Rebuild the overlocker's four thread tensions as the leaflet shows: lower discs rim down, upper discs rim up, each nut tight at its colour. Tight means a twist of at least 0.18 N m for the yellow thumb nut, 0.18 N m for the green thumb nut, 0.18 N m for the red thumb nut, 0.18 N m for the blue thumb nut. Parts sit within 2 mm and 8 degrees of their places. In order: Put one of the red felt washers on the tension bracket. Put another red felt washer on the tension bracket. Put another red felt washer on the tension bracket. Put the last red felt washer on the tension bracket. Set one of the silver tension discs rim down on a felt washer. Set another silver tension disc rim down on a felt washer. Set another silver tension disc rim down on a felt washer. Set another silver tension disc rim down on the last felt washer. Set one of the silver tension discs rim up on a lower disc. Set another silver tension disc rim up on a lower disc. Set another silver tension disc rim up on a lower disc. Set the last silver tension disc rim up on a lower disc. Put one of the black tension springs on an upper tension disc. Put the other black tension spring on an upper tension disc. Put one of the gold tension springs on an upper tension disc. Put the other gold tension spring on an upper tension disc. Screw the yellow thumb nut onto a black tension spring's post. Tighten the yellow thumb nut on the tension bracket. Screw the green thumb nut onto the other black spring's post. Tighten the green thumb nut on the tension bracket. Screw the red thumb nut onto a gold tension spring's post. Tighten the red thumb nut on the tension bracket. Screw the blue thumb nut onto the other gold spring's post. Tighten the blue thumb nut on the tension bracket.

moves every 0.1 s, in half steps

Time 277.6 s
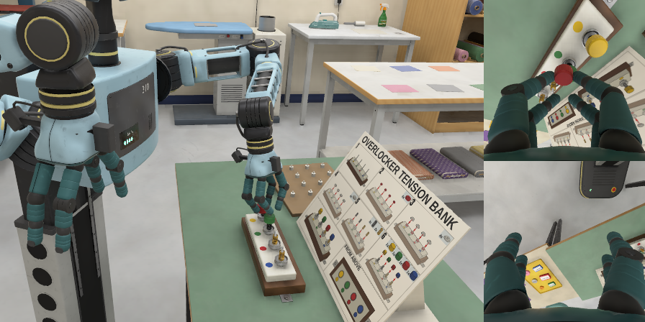C526 R451579371500600500528500596112t519434631i519566631m481566631r481434631e377544377 L521635466518597484568499573021t519518631i519480631m481486630r481514630e516569550

L541504414497470499500t500496499i500506498m500501500r500499500
L532506441497480499500t500495498i500510497m500505498r500496498
L523508465t500494498r500494498
L514506482i500510497
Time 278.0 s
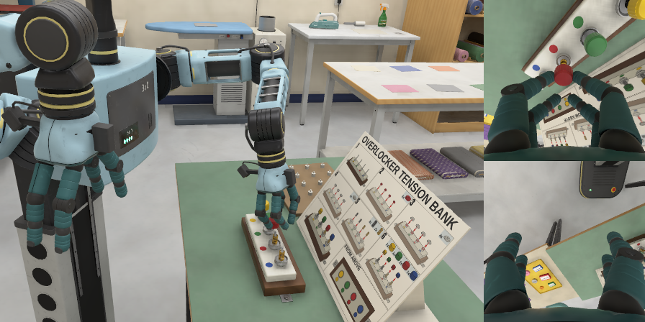C526 R450579371500600500528500596112t519434631i519566631m481566631r481434631e377543377 L526636454520597486557500582020t519517631i519481631m481488629r481512629e518569538

L506504493497498499500
Lt500496499i500507498m500499501r500502501
Lt500497499i500506498m500498501
hold
hold
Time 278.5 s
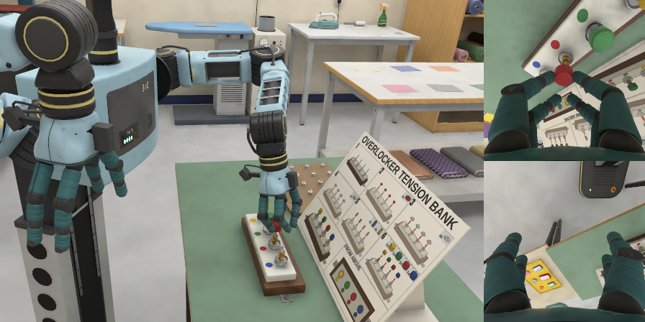C526 R450579371500600500528500596112t519434631i519566631m481566631r481434631e377544377 L527637453521597485557500582021t519517631i519481631m481488629r481512630e518570536

hold
L500498504
L501498506
hold
hold
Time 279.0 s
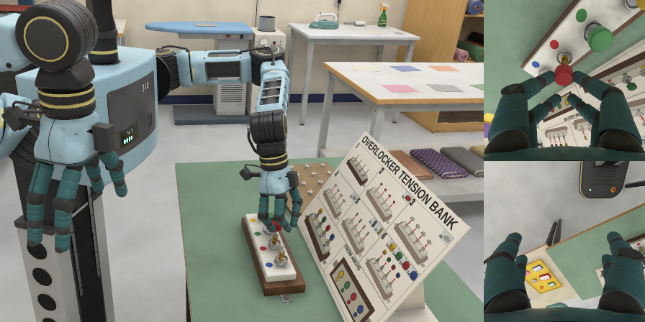C526 R450579371500600500528500596112t519434631i519566631m481566631r481434631e377544377 L527637453521597485557501582021t519517631i519481631m481488629r481512630e518570537

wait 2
L499502503
L499504503
L499508503
L499508503
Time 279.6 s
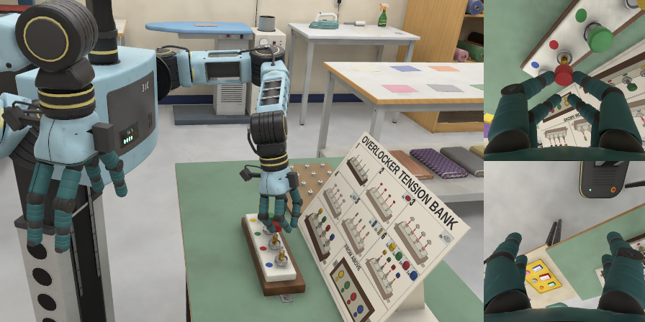C526 R450579371500600500528500596112t519434631i519566631m481566631r481434631e377544377 L528637453521597485557500582021t519517631i519481631m481488629r481512630e518570537

L499510503
L499510503
L499510503
L499512503
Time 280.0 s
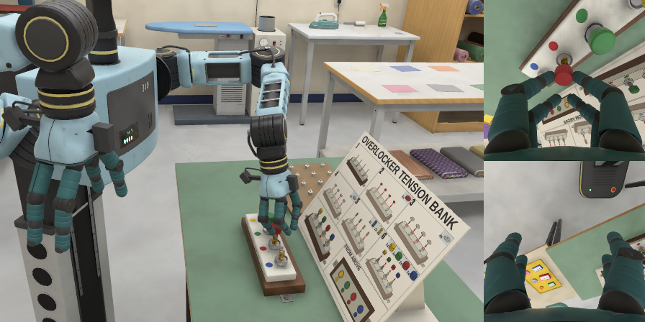C526 R450579371500600500528500596112t519434631i519566631m481566631r481434631e377544377 L528639453521597485557500582021t519517631i519481631m481488629r481512630e518571537

L499510503
L499508503
L499506503
hold
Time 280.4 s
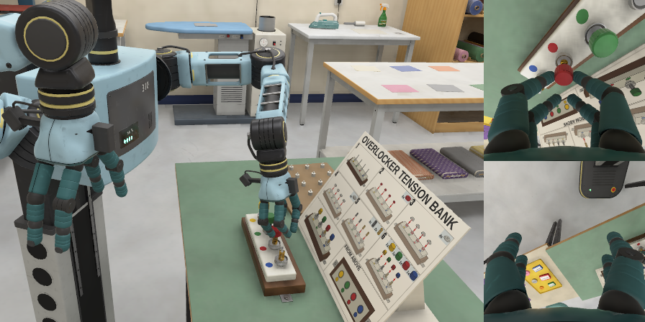C526 R450579371500600500528500596112t519434631i519566631m481566631r481434631e377544377 L528640453521597485557500582021t519517631i519481631m481488629r481512630e518571537

L499500503
hold
hold
L495500498500546500500t500494499i500509498m500502500r500498499
L490500494500596500500i500511497m500503499r500497499
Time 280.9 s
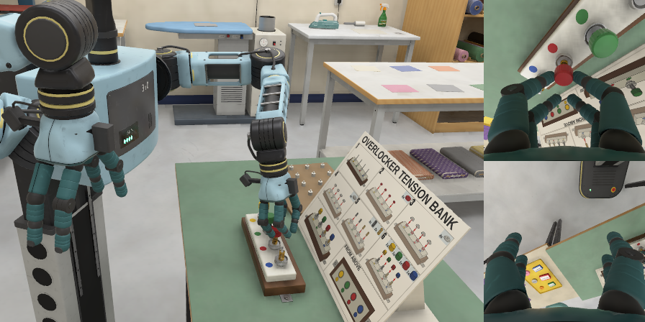C526 R450579371500600500528500596112t519434631i519566631m481566631r481434631e377543377 L528641453521597485557500582021t519517631i519481631m481488629r481512630e518572537

L486500493499634498500
L484500494499650498500t500492497i500512496m500504498r500496498
L481500498497656499500t500491497i500514495m500505498r500495498
L480500500498658501500t500490496i500517494m500506497r500494497
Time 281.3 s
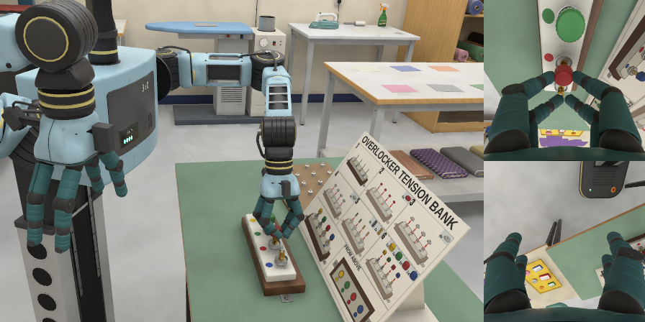C526 R450579371500600500528500596112t519434631i519566631m481566631r481434631e377544377 L525641452504597475598500517019t519516631i519481631m481492628r481508628e518574541

L480500505498660501500t500489496i500519493m500507497r500493497
L480500509498660501500t500488496i500520492m500507497r500493497
L482500513497660499500t500488495i500521491m500508496r500492496
L484500517497660499500
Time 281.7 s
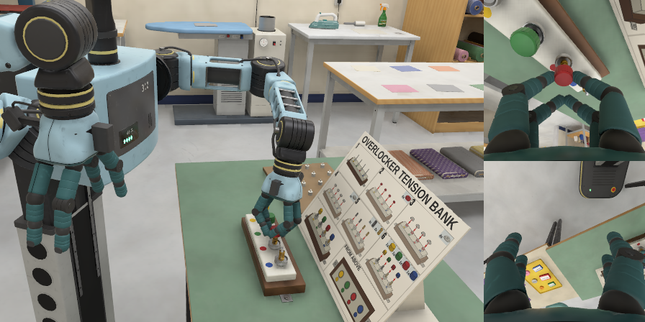C526 R450579371500600500528500596112t519434631i519566631m481566631r481434631e377544377 L522641452483597481577501436019t519516631i519482631m481494627r481506627e518578538

L487500519498660501500
L491500522500660500500e497502442
L495498522500660500500e495492443
L500498522500660500500
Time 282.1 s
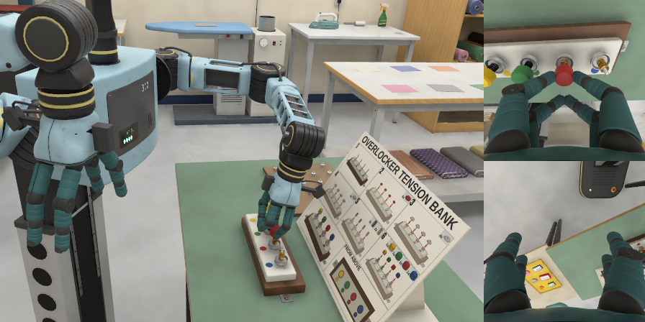C526 R450579371500600500528500596112t519434631i519566631m481566631r481434631e377543377 L520641455474597500501500400019t519517631i519482631m481494627r481506627e518579530

L505498520500658500500
L507498519500658500500
L510498517500658500500
L513500514500658500500
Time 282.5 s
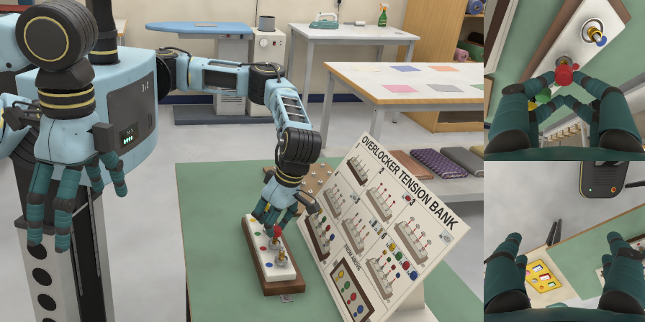C526 R450579371500600500528500596112t519434631i519566631m481566631r481434631e377543377 L521641459483597519425500434019t519517631i519482631m481494627r481506627e517578523

L516500510502660499500
L519498507502660499500
L519498502502660499500
L517498499500658500500
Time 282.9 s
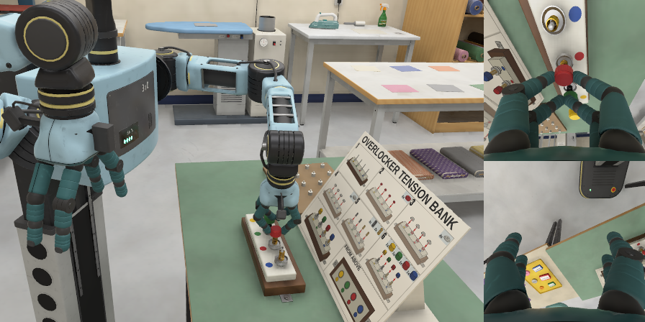C526 R450579371500600500528500596112t519434631i519566631m481566631r481434631e377543377 L524641460504597525401501514018t519517631i519482631m481494627r481506627e517575522

L515498495500658500500
L514498491500658500500
L512498488502658499500
L508498485502652499500t499490497i500516494m500505497r500494497
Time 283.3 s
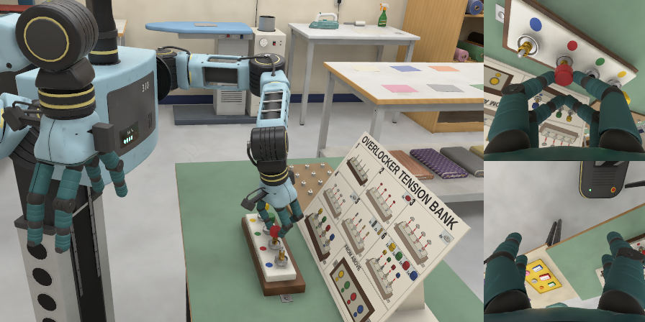C526 R450579371500600501528500596112t519434631i519566631m481566631r481434631e377543377 L527641459520597515438501578019t519517631i519482631m481494627r481506627e517573526

L504498489502616499500t500497499i500505498m500502499r500498499
L501498493500572500500t500501500i500499500m500499500r500501500
L499500498500534500500t500503500i500497500m500497500r500503500
L499500498t500505500i500495500m500495500r500505500
